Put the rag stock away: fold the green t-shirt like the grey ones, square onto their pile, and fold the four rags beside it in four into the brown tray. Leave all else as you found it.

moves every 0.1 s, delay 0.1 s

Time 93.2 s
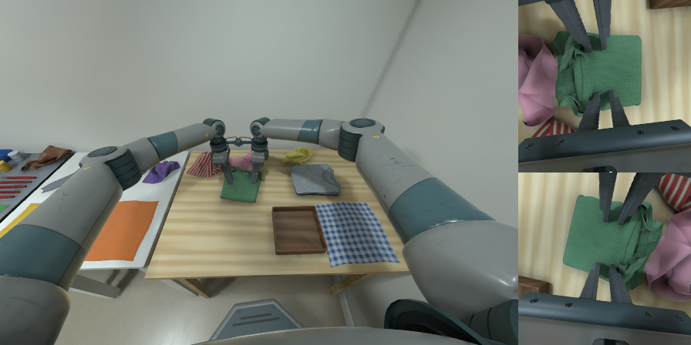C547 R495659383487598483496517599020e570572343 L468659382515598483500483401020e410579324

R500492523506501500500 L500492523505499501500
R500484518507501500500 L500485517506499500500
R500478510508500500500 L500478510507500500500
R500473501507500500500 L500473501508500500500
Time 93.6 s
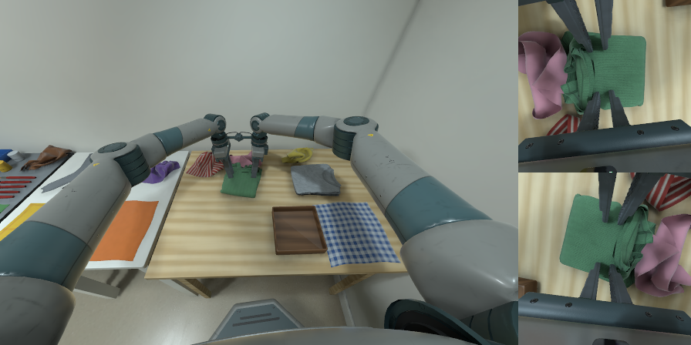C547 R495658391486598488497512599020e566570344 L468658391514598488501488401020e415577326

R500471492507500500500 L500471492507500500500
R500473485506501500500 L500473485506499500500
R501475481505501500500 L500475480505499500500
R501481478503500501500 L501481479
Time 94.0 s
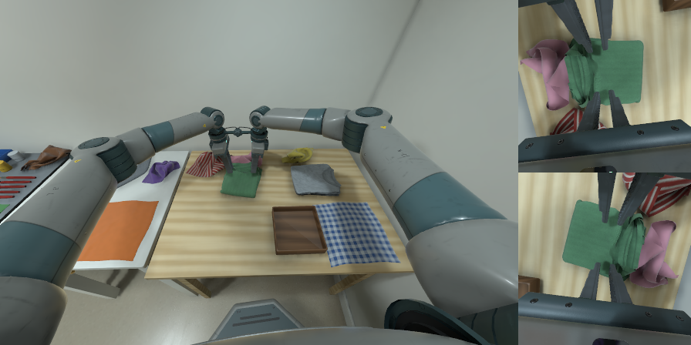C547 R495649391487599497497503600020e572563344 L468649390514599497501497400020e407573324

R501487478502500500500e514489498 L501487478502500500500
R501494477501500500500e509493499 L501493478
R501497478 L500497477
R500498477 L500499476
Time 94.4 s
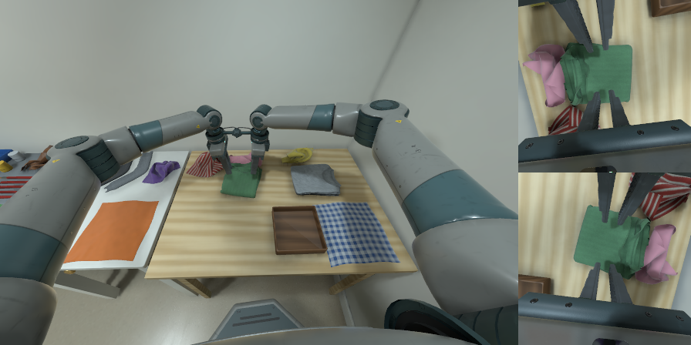C547 R495644384486599500498499600020e578559344 L468644383514599501502501400020e399571322

R501499475 L501500475
R501499474 L501499474
R501499473 L501499473
R501499472 L501499472
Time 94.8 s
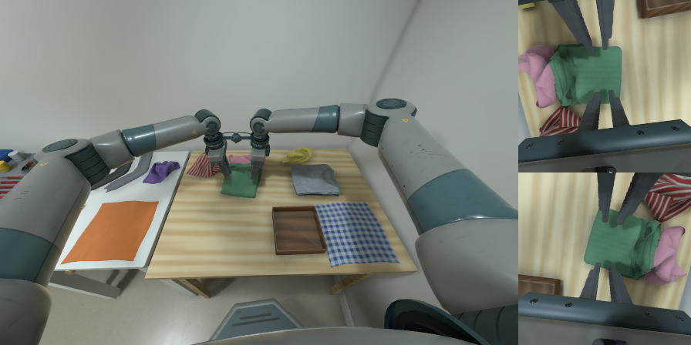C547 R496644376486599501498499600020e582558343 L469644375514599501502501400020e394571320

R501499471 L500499471
R501499470e505499499 L501499470
R501499469e505498499 L500499469
R501499469e505498499 L501499469e489499494
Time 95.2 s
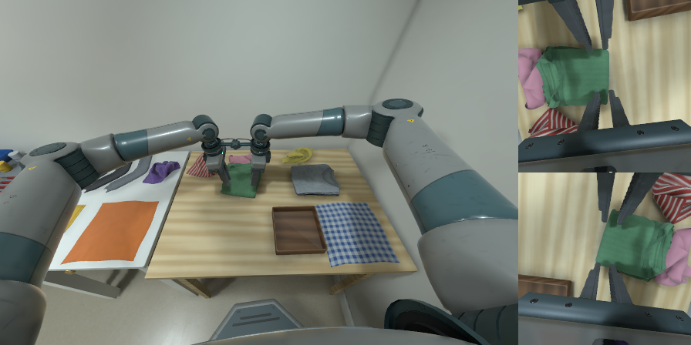C547 R496644366486599501498499600020e585558342 L469644366514599501502501400020e389572317

R501499470e505498499 L501500470
R501499474 L501499474
R501499478 L501499478
R501499484 L500499483
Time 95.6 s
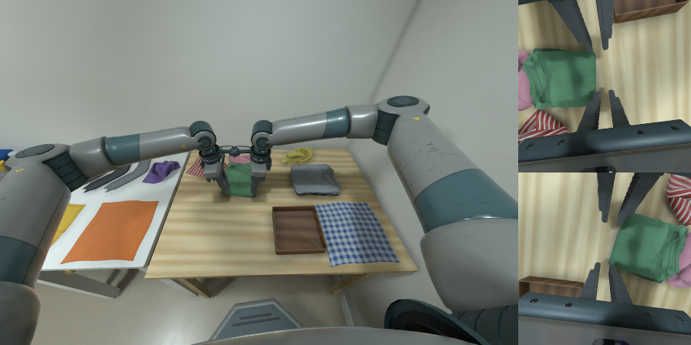C547 R496643357486599501498499600020e587556342 L469644356514599501502501400020e385571315

R500499488 L500499488
L501499493
hold
hold
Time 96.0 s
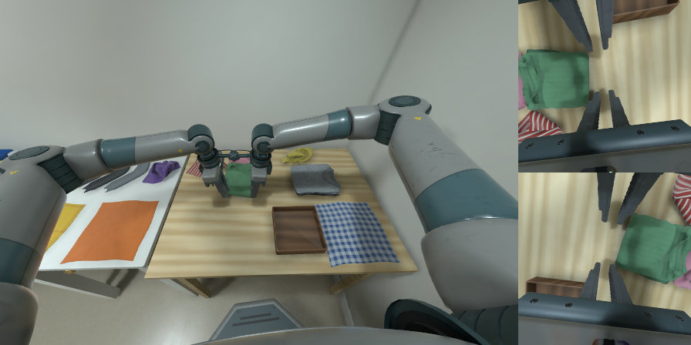C547 R496643352486599500498499600020e587556342 L469643352514599501502500400020e384571314

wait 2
R499499498 L499499498
R497499498 L497499497 B501500498
R494499497500499500500 L494500496500499500500 B501499495
R491500496500498500500 L491500495500498500500 B502498492
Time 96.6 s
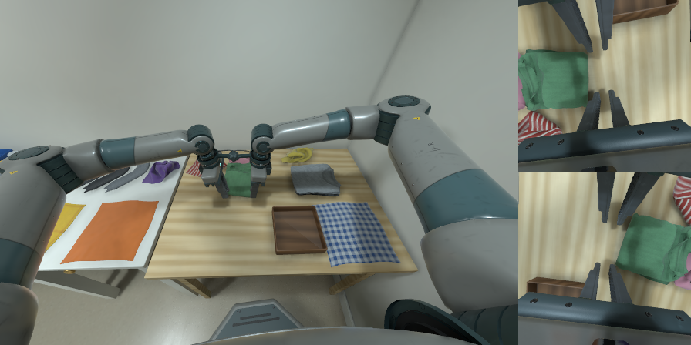C547 R496643352486599500498500600020e587556342 L469643351514599500502500400020e383571313

R489500495500497500500 L488500493500497500500 B503498490
R485499494500497500500 L485499491500497500500 B504498488
R481499493500497500500 L482499489500497500500 B504497486
R478499491500496500500 L478499488500496500500 B504497483
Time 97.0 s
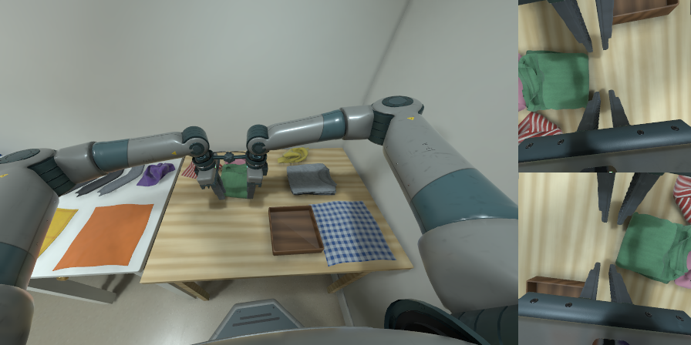C547 R492644351487599500495500600020e583557343 L465644350514599501504500400020e379571311

R477499489500496501500 L477498486500496500500 B505496481
R475499488500495501500 L475498484500495500500 B506496480
R473499488500495500500 L473499482500495500500 B506496479
R471500487500494500500e470501503 L472500482500494500500 B506496478
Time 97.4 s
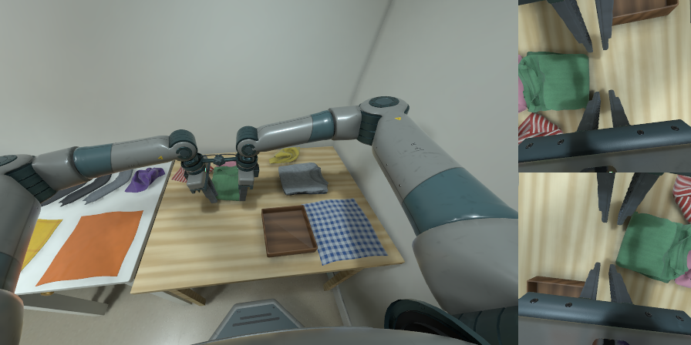C547 R484643348486599499490500600020e576558344 L457643345514599502509500400020e372571305

R469499485500494500500e468500503 L470499480500494500500 B506495477
R469499484501494501500 L470499478500494501500e476496475 B507495476
R470499483501494500500 L470499477500494501500 B507495475
R470498483500494500500 L471498478500494501500 B507495476
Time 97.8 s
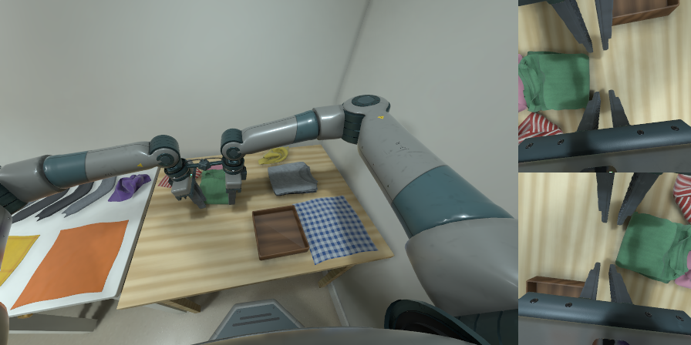C547 R474643344487599498483500599020e566557346 L447643339514599503516501401020e363570296

R471500482500494500500 L471500477499494500500 B507495476
R471499482500494501500 L472500476499494500500 B507496476
R472499482500494501500 L474499477499495500500 B506496477
R473499482500495500500 L475499478500495500500 B506496479
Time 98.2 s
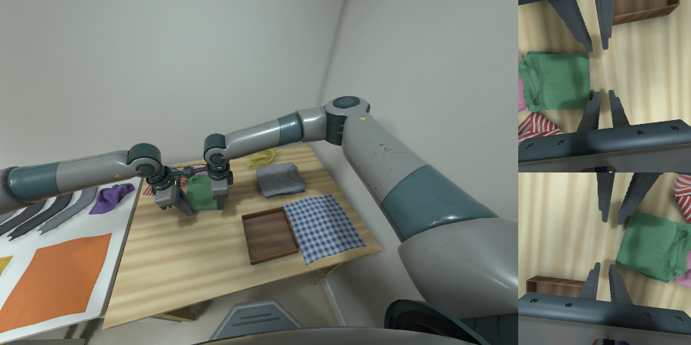C547 R463644338487599497476500597020e555558345 L437644332514599504523500403020e355570286

R476499483500495500500 L477498478500495500500 B506496480
R478498484500495500500 L479499480500495500500 B505496481
R480499485500496501500 L481499481500496500500 B504496482
R482499486500496501500 L484499483500496500500 B504497485
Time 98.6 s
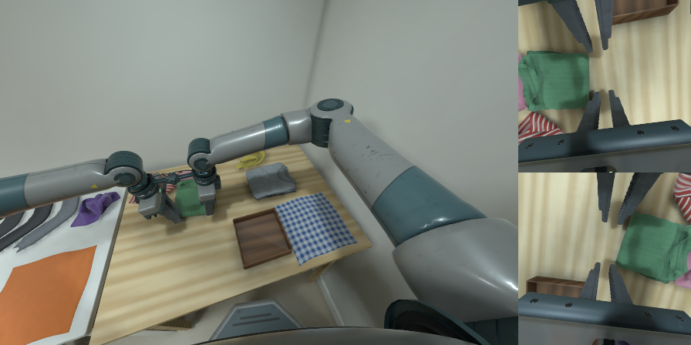C547 R454644332487599496470500595020e546559344 L428644325514599505529500404020e349568276

R485499487 L486499485500497501500 B504498487
R487499490500497500500 L488499487500497500500 B503498489
R490499492 L491499489 B503498491
R494499494 L494499492500498500500 B502499494
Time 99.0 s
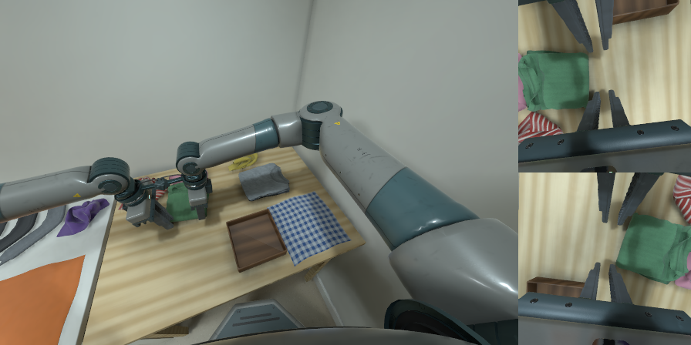C547 R448644328487599495466500594020e540560343 L423644320513599505533501406020e345568268

R497499496500499500500 L497499495
hold
hold
hold
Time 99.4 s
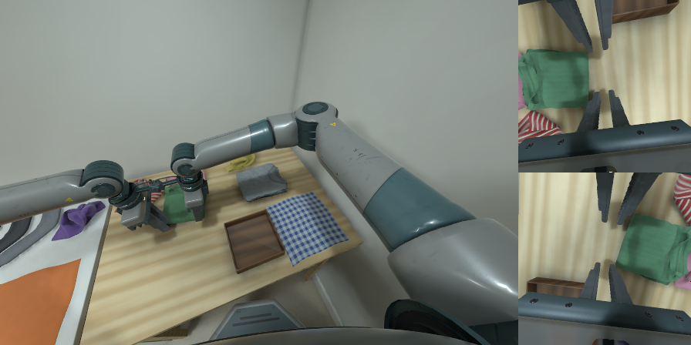C547 R446644327487599495465500594020e538560343 L421644318513599506535501406020e343567265

hold
R500499502501501500540 L499499502501501501540
R498499504502502500540 L496499506502502501540
R495501508504504501540 L492501511503504502540
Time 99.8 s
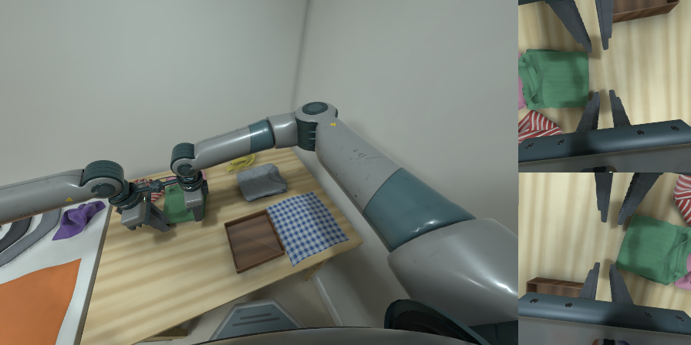C547 R446644327487599496465500594038e537560343 L421644318513599506534501406038e343567265

R493503511505506501500 L489502516504505502500
R491506515507508502500 L487506521506506503500
R491510518508509502500 L485510524507507503500
R492515518508508502500 L485516523507507503500
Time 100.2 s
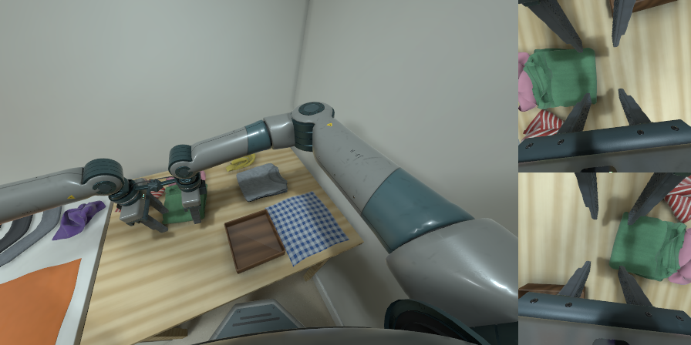C547 R444646332486599503472494596062e536560342 L417645324511599510528507404062e344567265

R494521516508507502500 L486521521507506503500
R497526513507506502500 L489525517507504503500
R499529510506504501500 L492528513506503502500
R499527508 L496527509
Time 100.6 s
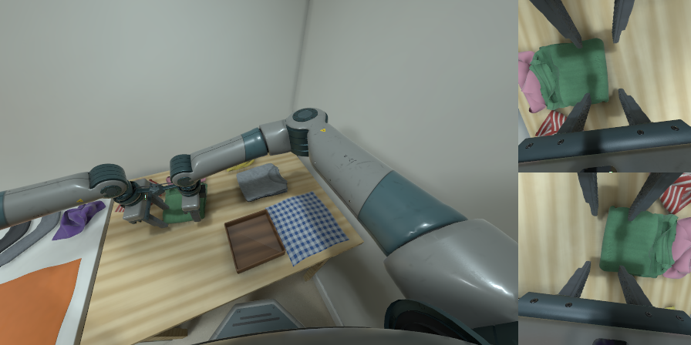C547 R441653337485598512481485597062e533564341 L412653331509598517521515403062e344570265

R498523504502501501500e493515496 L499523506
R498517502e495510497 L501517503
R500511501 L502511501
R500506500 L502505500
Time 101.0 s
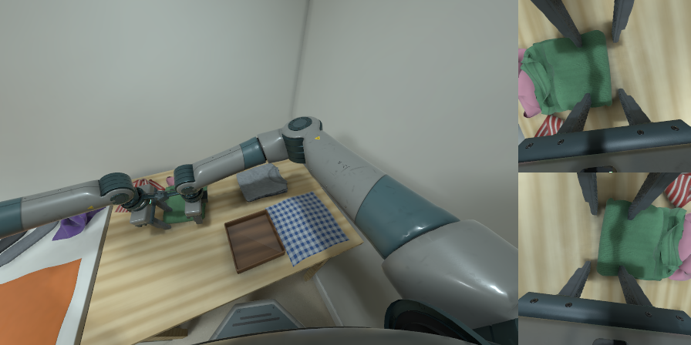C547 R441661339485598515482483597062e531569340 L411661333509598519520517403062e345574265

R501502500500500500500 L502501500
hold
R501499499
hold
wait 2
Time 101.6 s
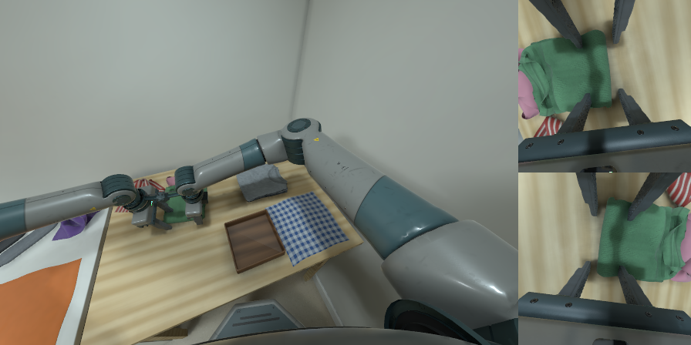C547 R440663339485598515482483597062e531570340 L411662334508598519520517404062e345575266

hold
R502498500
hold
hold
R501499499
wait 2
R501500499 L502499499
R501501499 L502500499
hold
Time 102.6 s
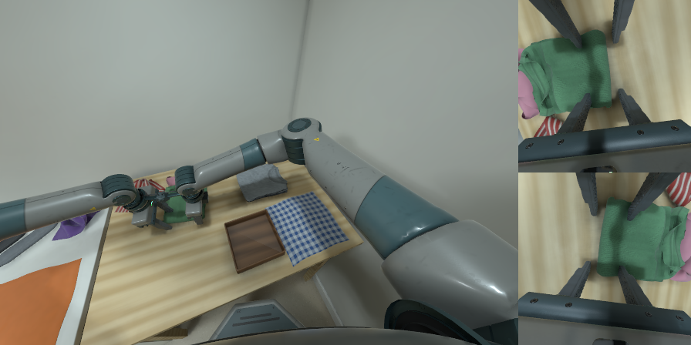C547 R441662339485598515482483597062e531570340 L412662334508598519520517404062e345575266

R501502500 L501501500
R500502500
R500502500 L501501500
R500501499
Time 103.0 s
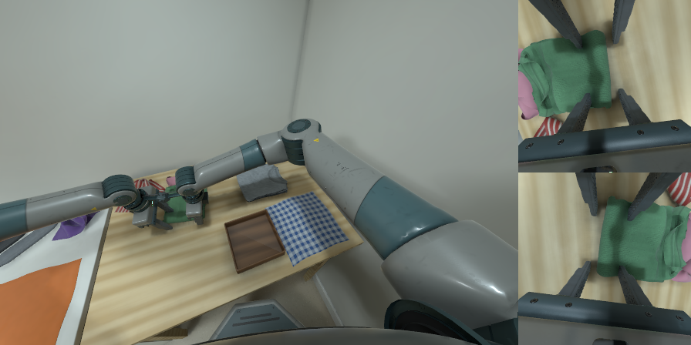C547 R441663340485598515482483597062e531570340 L412663334508598519520517404062e345575266

hold
R501500499 L501500499
R501500500
R501501500 L501501499
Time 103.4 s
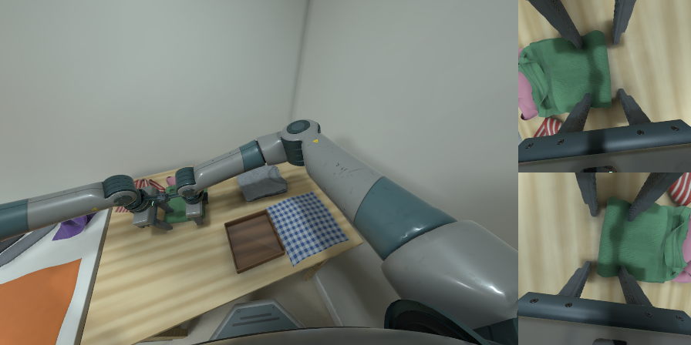C547 R440664340485598515482483597062e531571340 L412663334509598519520517404062e345575266

hold
hold
R501499499
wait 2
R501499499500500500494 L501499500500500500494
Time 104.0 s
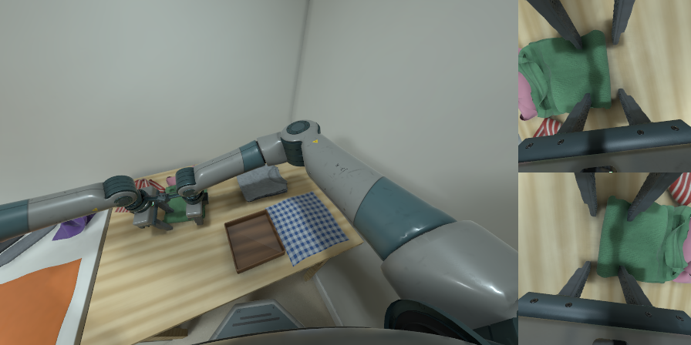C547 R440664340485598515482483597062e531571340 L412664334509598519520517404062e345576266

hold
R501499499500500500494
L501498499500500500494
R501499499500500500494
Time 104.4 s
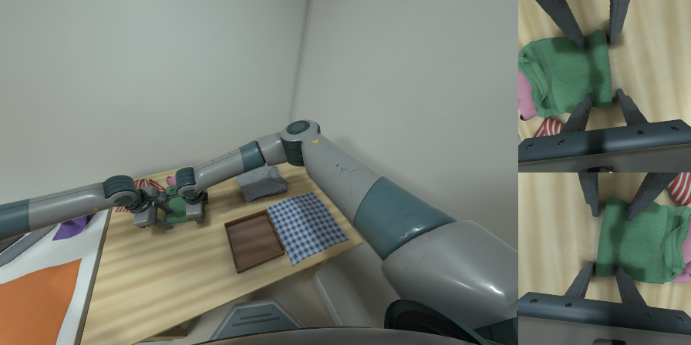C547 R440664340485598515482483597050e531571340 L412664334509598519520517404056e345576266

L501499499500500500494
R501499499500500500494 L501499499
R501500499 L501499499500500500494
R501501499500500500494
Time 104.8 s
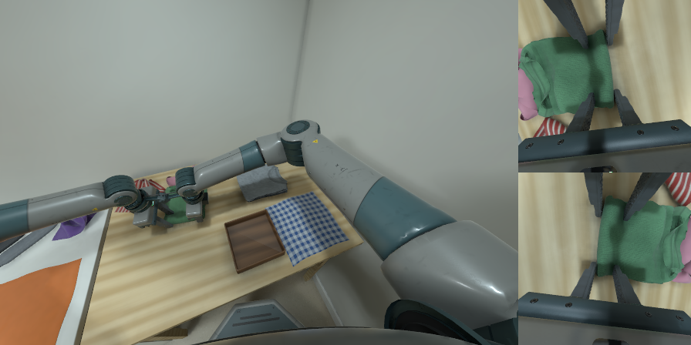C547 R440664340485598515482483597038e531571340 L412664334509598519520517404044e345576266

L501499499500500500494
R501500499500500500494 L501500499
R501500499 L501501499500500500494
R501501499500500500494
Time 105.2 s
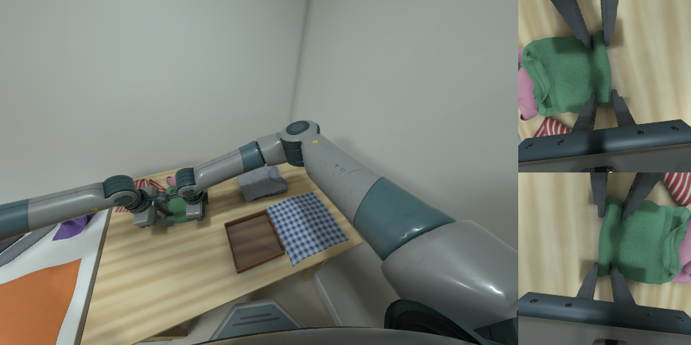C547 R440665340485598515482483597027e531571340 L412664334509598519520517404032e345576266

L501501499500500501494
R501502499500500500494
L501501500500500500494
R501502499500500500494
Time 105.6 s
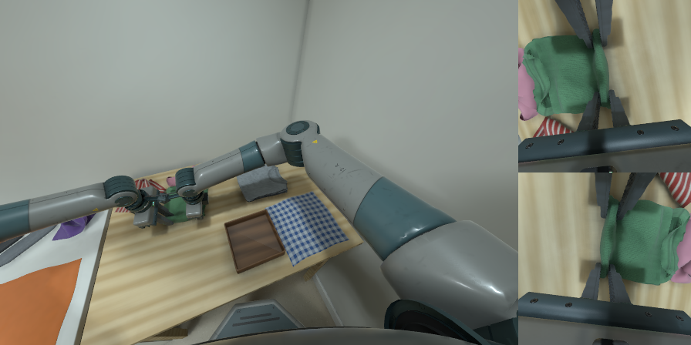C547 R440665340485598515482482597017e530571340 L412664334508598519520517404021e345576266

L501501500500500500494
R501501499499500500495
L501501500500500500496
R501502499
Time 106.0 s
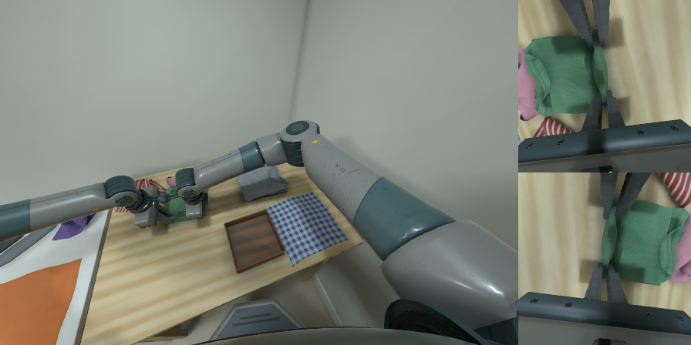C547 R440665340485598515482482597011e530571340 L412664334509598519520517404011e345576267

hold
R501502499500500500497
L500501500500500500497
R501502499500500500497
hold
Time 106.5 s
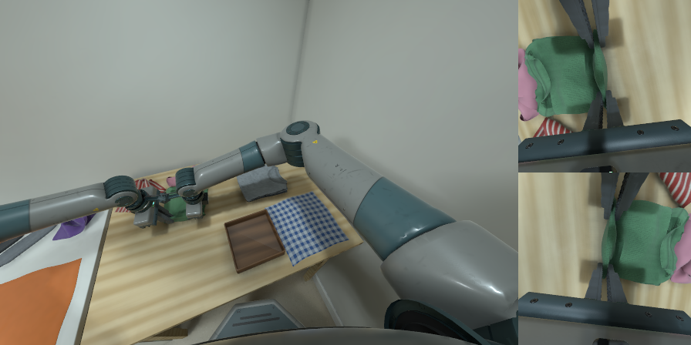C547 R440665340484598515482482597010e530571340 L412664334509598519520517404008e345576266

R501502499500500500497
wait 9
R502500499499500500500 L501499499
R502497498 L501496498
R502491496498500499500 L501490497
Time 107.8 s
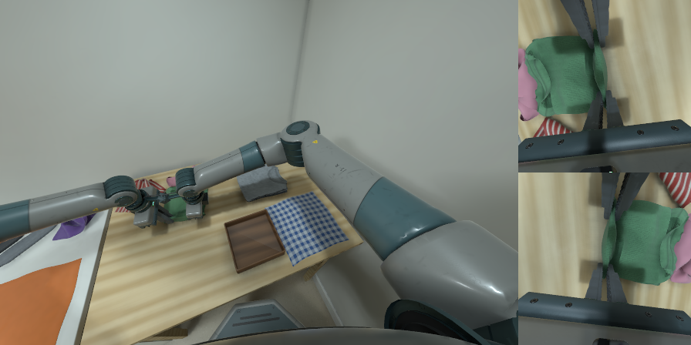C547 R440664340484598515482482597009e530571340 L412664334509598519520517404008e345576266

R502485495498500499497 L501485496499500501500
R502477494498500499500 L501478494
R502472493498499499500 L501473494498500500500
R503467494497499499500 L502467494497500500500
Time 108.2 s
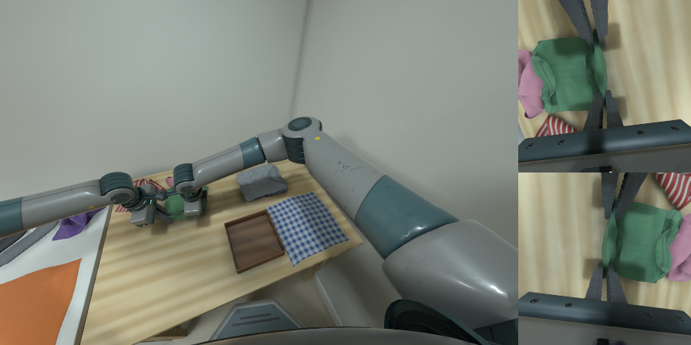C547 R441659338485598513482484597009e531569340 L412659333508598518520516403008e345574265

R503464495496499499500 L502464495496500499500
R503462497495499499500 L503462496496500500500
R504462498495499499500 L504462496495500500500
R504461499494499499500e503479502 L505461497495499500500
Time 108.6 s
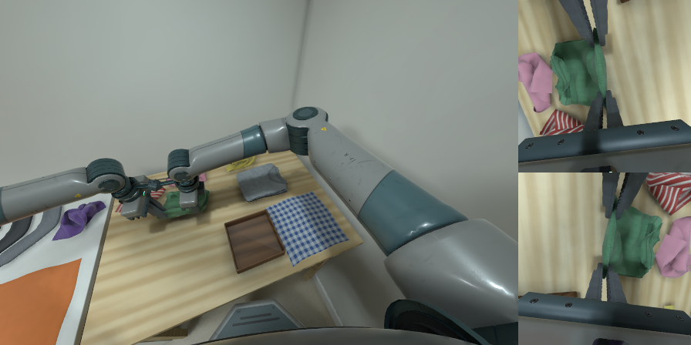C547 R441647337486599508481489598009e533563341 L412647331509599514520512403008e344570265

R505461499494498499500e504478503 L505462497495499499500
R505461500495498499500 L506462498495498499500e502484510
R506463500496497499500 L506463498495498499500
R506463501496497499500 L507462500495497499500
